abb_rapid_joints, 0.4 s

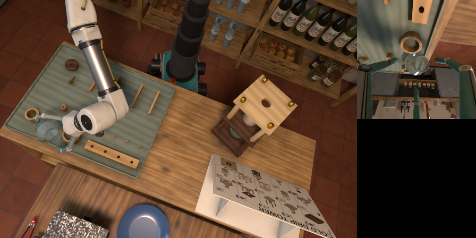R joints 82 39 -116 66 68 -87 79, 621 -542 114, -15 -61 -78, 75 -58 31, 118, tips 0 -66 200, 57 32 200, -57 32 200. Torso joints 451. Base. Camera 954 -242 1037, -39 14 -91, 2 99 15
MoveAbsJ [81.6,39.2,-115.7,65.8,68.2,-86.7,78.8], vmax, fine, tool0;
g_MoveTo 117.9;
Set_thumb [0.0,-65.6,199.6];
Set_index [56.7,32.5,199.5];
Set_middle [-56.6,32.3,199.9];
Set_torso [450.7];
Set_base [0.0,0.0,0.0];

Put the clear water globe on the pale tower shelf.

MoveAbsJ [80.2,39.3,-115.9,64.1,67.8,-84.9,78.0], vmax, fine, tool0;
g_MoveTo 118.2;
Set_thumb [0.0,-65.2,199.5];
Set_index [56.6,32.5,199.5];
Set_middle [-56.5,32.5,199.8];
Set_base [0.0,-0.1,0.0];
